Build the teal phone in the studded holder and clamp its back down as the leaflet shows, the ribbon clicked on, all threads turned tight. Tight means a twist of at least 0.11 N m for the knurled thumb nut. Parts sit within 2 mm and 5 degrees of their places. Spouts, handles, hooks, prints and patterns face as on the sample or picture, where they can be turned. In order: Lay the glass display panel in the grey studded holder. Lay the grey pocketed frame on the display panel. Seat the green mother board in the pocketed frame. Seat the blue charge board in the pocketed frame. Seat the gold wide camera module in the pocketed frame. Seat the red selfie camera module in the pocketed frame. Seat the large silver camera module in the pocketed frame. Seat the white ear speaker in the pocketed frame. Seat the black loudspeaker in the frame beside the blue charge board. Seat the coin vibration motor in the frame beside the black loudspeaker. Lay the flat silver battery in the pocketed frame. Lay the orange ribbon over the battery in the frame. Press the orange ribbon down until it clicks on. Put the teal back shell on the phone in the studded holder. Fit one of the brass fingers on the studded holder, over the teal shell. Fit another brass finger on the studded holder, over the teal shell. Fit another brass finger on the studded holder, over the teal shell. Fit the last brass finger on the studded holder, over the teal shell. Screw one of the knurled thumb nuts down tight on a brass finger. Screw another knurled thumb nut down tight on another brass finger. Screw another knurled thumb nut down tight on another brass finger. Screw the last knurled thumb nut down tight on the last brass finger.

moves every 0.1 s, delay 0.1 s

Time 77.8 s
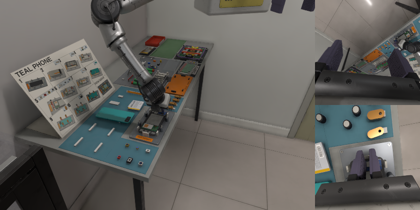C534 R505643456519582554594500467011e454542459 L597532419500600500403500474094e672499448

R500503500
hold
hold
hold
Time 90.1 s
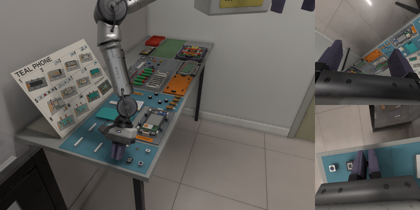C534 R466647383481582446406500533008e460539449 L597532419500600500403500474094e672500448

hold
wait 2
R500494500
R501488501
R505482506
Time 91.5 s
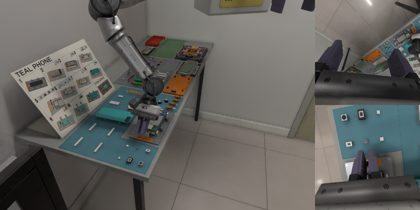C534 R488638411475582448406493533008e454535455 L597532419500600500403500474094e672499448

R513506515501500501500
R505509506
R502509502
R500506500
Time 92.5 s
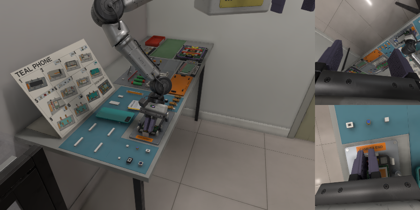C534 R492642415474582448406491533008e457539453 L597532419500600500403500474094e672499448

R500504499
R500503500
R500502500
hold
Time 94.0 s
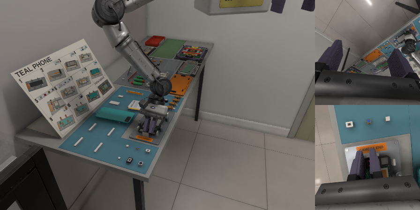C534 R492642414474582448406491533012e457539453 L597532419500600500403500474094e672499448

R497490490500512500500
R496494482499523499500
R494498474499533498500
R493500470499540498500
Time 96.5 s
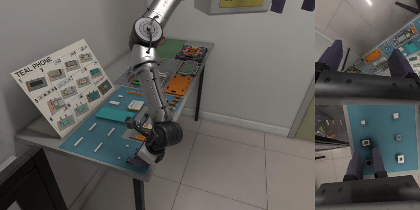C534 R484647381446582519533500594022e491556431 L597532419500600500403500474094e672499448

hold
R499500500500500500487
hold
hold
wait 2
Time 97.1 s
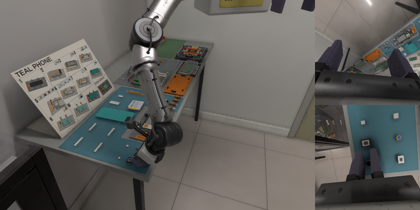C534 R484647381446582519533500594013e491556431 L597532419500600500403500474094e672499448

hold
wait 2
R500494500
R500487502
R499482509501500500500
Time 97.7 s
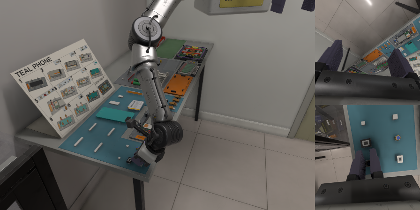C534 R484644381446582519533500594013e488554432 L597532419500600500403500474094e672499448

R499482519
R499488534502500499500
R498496547504500498500
R498500553504500498500e470488520
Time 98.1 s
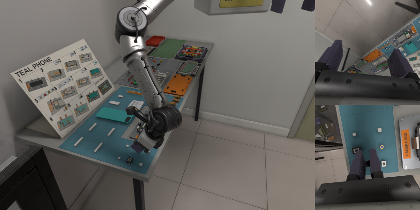C534 R483639394447582521532497595013e475548438 L597532419500600500403500474094e672499448

R498500553504500499500
R499499551504500499500
R499501548504500499500
R499503536503501499500
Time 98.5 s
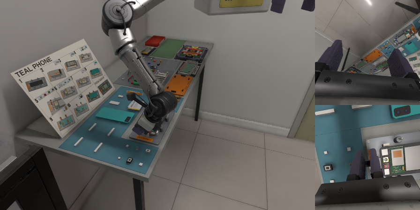C534 R482639416448581525532491594013e464544446 L597532419500600500403500474094e672499448

R499506521502501499500
R500508508
R501509502
R501506500
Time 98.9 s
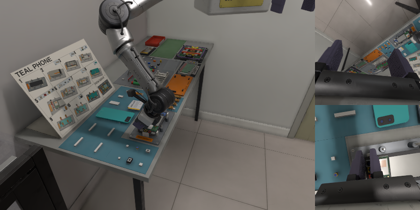C534 R481642422449581527533489594013e463545448 L597532419500600500403500474094e672499448

hold
hold
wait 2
R499502500
R499503500
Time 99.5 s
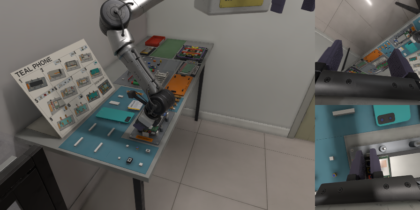C534 R481642422449581527533489594013e463545448 L597532419500600500403500474094e672499448

R500504501
R500504500
hold
hold
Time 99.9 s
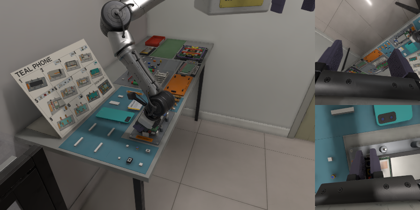C534 R481644422449581527533489594013e464546447 L597532419500600500403500474094e672499448

hold
R500500500499500499510
R500500500499500499504
R500500500500500500500
hold
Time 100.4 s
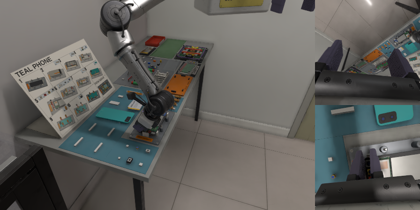C534 R481644422449582527533490594015e464546448 L597532419500600500403500474094e672499448

hold
hold
R500496500
R500489500
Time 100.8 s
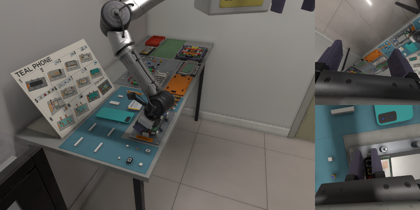C534 R481643422449582527533490594017e464546448 L597532419500600500403500474094e672499448

R502487492500500501500
R505490480499500502503
R510495465496500502500e515502483
R514499452495500502500e524506477
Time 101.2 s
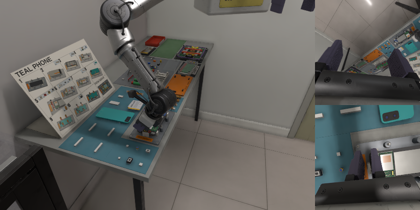C534 R483639414447582524533493594020e466545445 L597532419500600500403500474094e672500448

R514503451495500502500e528510477
R512507459495500501500e527511480
R507511473497500501500
R503512488
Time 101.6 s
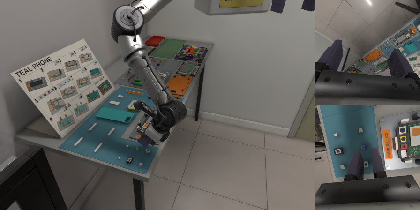C534 R489642396446582520533499594020e478549436 L597532419500600500403500474094e672499448

R501510497
hold
hold
hold
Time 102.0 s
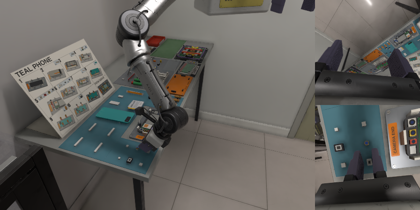C534 R489644396446582519533499594020e479551436 L597532419500600500403500474094e672499448

R500502501
R500503500
R500504500
R500504500
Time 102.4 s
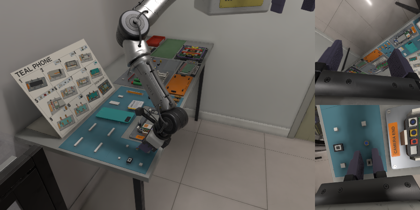C534 R489645396446582519533499594020e480552436 L597532419500600500403500474094e672500448

R500504500
R500503500
hold
hold
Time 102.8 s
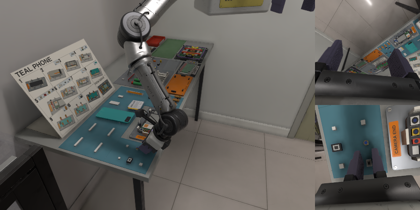C534 R489647396446582519533499594020e481553436 L597532419500600500403500474094e672500448

R499500500499500500487
hold
R500500500
hold
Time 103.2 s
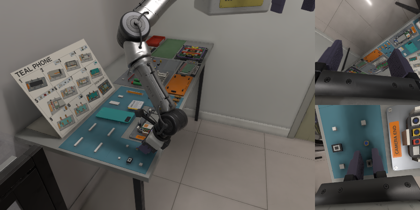C534 R489647396446582519533500594018e480552436 L597532419500600500403500474094e672499448

hold
hold
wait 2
R500493500
R500486502
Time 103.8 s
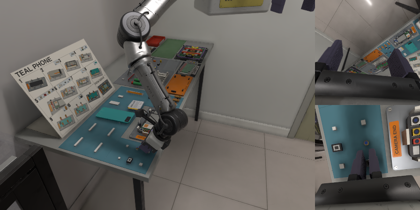C534 R489646396446582519533500594010e480552436 L597532419500600500403500474094e672500448

R502482512
R505482525
R508489539
R510497547
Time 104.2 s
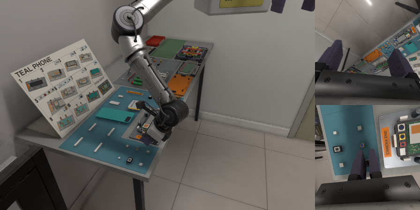C534 R491639403446582518533500594010e472547440 L597532419500600500403500474094e672500448

R508503541
R505506527
R503508511
R501510503
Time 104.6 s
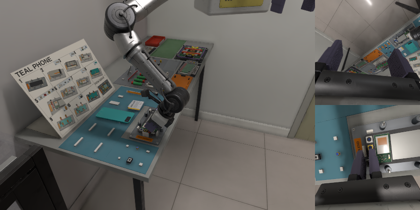C534 R493640418446582519533500594010e468548444 L597532419500600500403500474094e672500448

R500507500
R500502500
hold
hold
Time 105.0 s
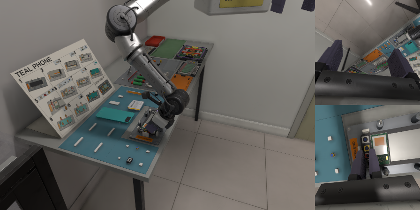C534 R493642418446582519533500594010e469549444 L597532419500600500403500474094e672499448

hold
R500502500
R500503500
R500504500
R500504500e502498497
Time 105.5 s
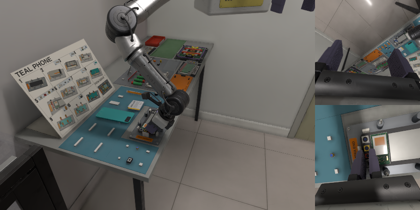C534 R493644418446582519533500594010e469549443 L597532419500600500403500474094e672499448

Re502498497
hold
hold
hold
R500500500500500500504
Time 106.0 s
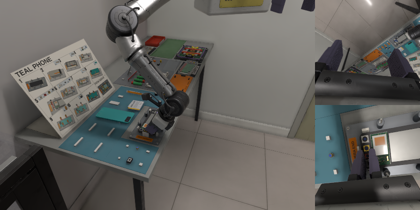C534 R493644418446582519533500594010e470549443 L597532419500600500403500474094e672499448

hold
hold
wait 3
R500497500
R500491500
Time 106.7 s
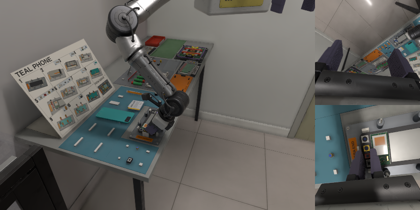C534 R493644418446582519533500594014e470549443 L597532419500600500403500474094e672499448

R498488496500495500511
R494490489500488500500
R490494480500478500500
R486497471500467500500
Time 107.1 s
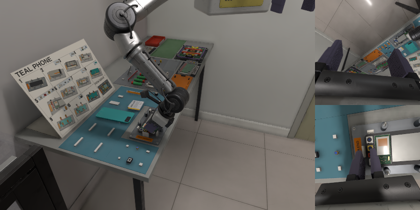C534 R492640415444582512521500598022e468545443 L597532419500600500403500474094e672499448

R484499465500460500500
R483500464500458500500
R482500464500458500500e491487504
R482500463500457500500
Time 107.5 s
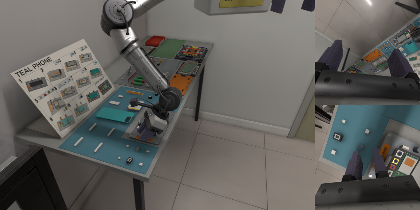C534 R485639400447582479463500593025e465541444 L597532419500600500403500474094e672499448

R482499463499458500500
R482500464499458500500
R484503469500463500500
R489508476500471500500
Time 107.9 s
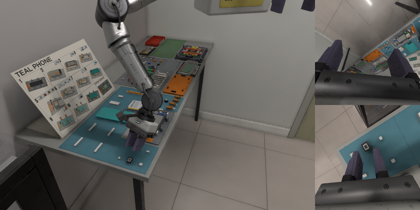C534 R478640384469582452415500553025e461538447 L597532419500600500403500474094e672499448

R494511485500482499500
R497511494500492499500
R499508499
R500504500
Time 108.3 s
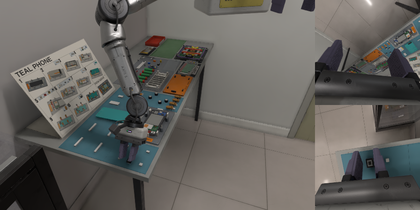C534 R475644378482582446405500532025e462540446 L597532419500600500403500474094e672499448

hold
hold
hold
R500501500
R500503500
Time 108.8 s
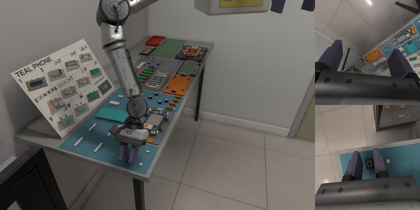C534 R476644378482582446405500533025e463540446 L597532419500600500403500474094e672499448

R500504500
R500504500
R500504500
R500503500
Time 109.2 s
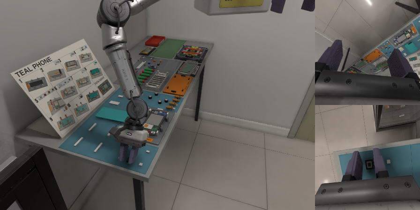C534 R476646378482582446406500533025e463541446 L597532419500600500403500474094e672499448

R500502500
hold
hold
R500500500500500501486
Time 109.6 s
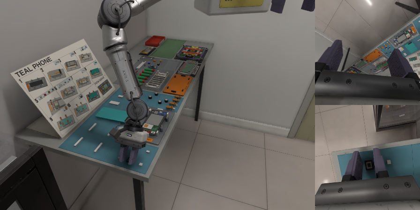C534 R476647378482582446405500533025e464542446 L597532419500600500403500474094e672499448

hold
R500500500500500500500
hold
hold
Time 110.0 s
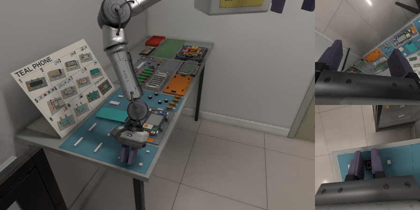C534 R476647378481582446406500533016e464542446 L597532419500600500403500474094e672499448

hold
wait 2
R500493500
R501486502
R504482511
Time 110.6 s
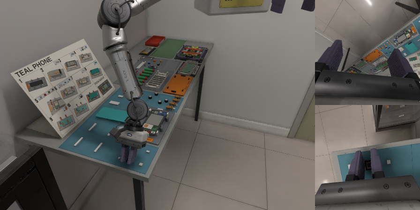C534 R476645378481582446406500533016e462540446 L597532419500600500403500474094e672499448

R507482524
R513489539
R517496549
R519500553e488496517
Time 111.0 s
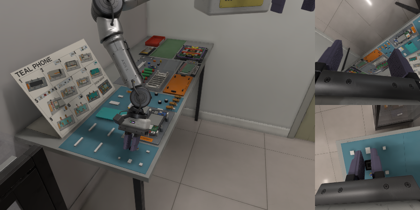C534 R479639391481582446406499533016e455535454 L597532419500600500403500474094e672500448

R519501553e491498514
R519501553e492499513
R518501554
R518501554
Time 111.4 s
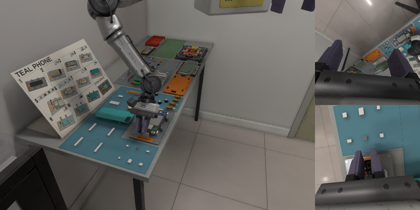C534 R487639415481582446405500533016e451535460 L597532419500600500403500474094e672500448

R518501553
R519500553
R518501551
R513503539
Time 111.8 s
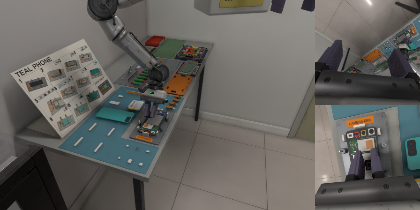C534 R494639439481582446406500533016e450539464 L597532419500600500403500474094e672499448

R508505524
R504508511
R502510503
R500507500
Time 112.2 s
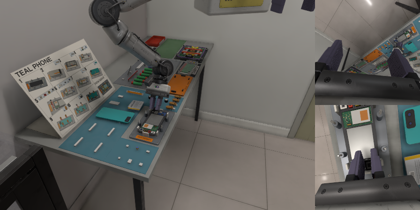C534 R497641448481582446405500533016e452543463 L597532419500600500403500474094e672499448

hold
hold
hold
hold
R501501500500500499500
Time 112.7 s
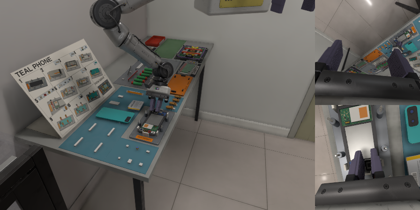C534 R497642448481582446406500533016e452544463 L597532419500600500403500474094e672499448

R501502500
R500502500
R500503499
R500503499
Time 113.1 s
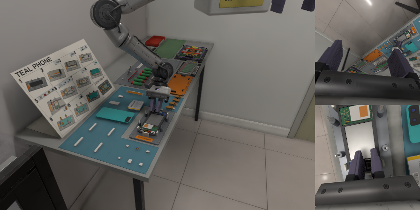C534 R497643448482582446405500533016e452544463 L597532419500600500403500474094e672499448

R500503500
hold
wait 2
R500500500500500500510
R500500500500500500504
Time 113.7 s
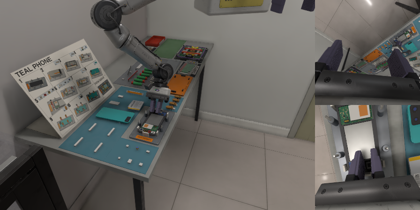C534 R497644448482582446405500533016e453545463 L597532419500600500403500474094e672499448

hold
hold
R502497499
R502491499e498493499
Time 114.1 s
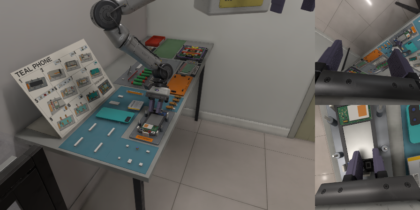C534 R498644448482582446405500533020e453545463 L597532419500600500403500474094e672500448

R497488495500504500500
R493490487500512500500
R490493476500523500500
R486497464500534501500
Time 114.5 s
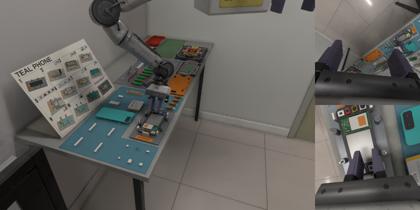C534 R495640442472582450413500550020e452542461 L597532419500600500403500474094e672499448

R483499457500540501497
R482500455499542501500
R481500456499542501500
R481499457500542500500e517503477
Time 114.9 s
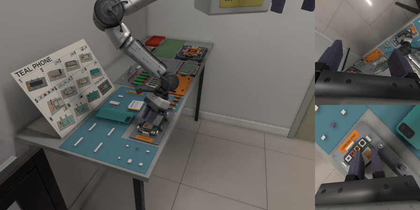C534 R488640423447581475458500591017e458544454 L597532419500600500403500474094e672499448

R482499457500542500500
R482499455500542501500
R485503462501536500500
R488508471500528500500
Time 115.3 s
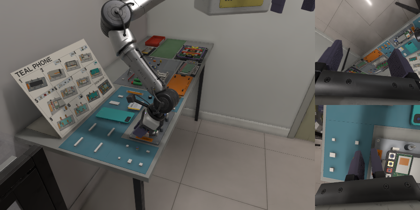C534 R481640404443581510517500598017e467547444 L597532419500600500403500474094e672499448

R492512483500518501500
R496512494
R499509499500501500500
hold
